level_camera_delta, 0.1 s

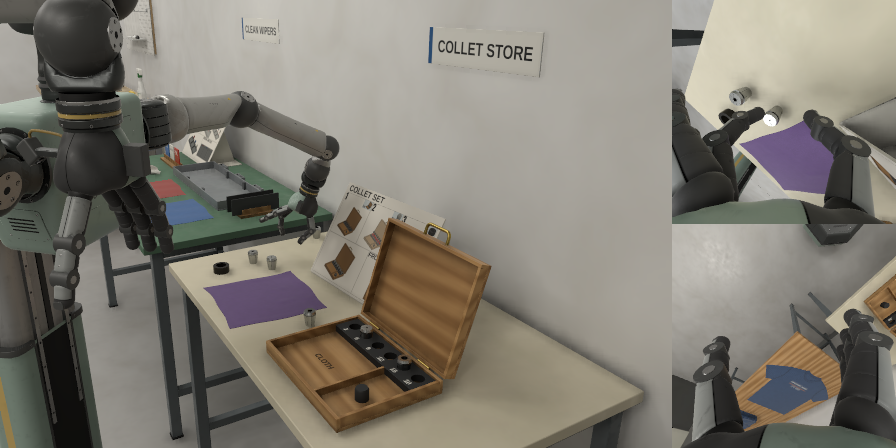R -242 261 607, 0 100 0, 28 0 96, 126, tips 0 -75 145, 23 74 147, 0 74 147, -23 74 147. L -142 692 1819, -36 93 4, 89 35 -29, 45, tips 0 32 145, 23 -102 129, 0 -30 146, -23 -103 129. Base. Camera 788, 0 34 94, 100 1 0

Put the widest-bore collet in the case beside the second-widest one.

R500500500500500500500 L492499552506496503501t500501500i500501501m500500500 B500500500
